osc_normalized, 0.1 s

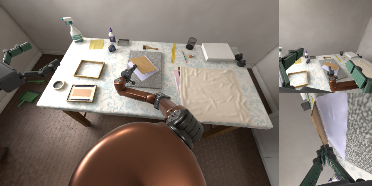R 662 -495 82, 40 -89 -22, 3 26 -97, 2. L 586 7 577, 37 -92 -14, -92 -36 -13, 138. Camera 50 -43 916, 39 -32 -86, -64 -77 0

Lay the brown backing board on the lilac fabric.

[-0.003, 0.001, -0.017, 0.000, 0.000, 0.000, 1.00, 0.000, 0.000, 0.000, 0.000, 0.000, 0.000, -1.00]
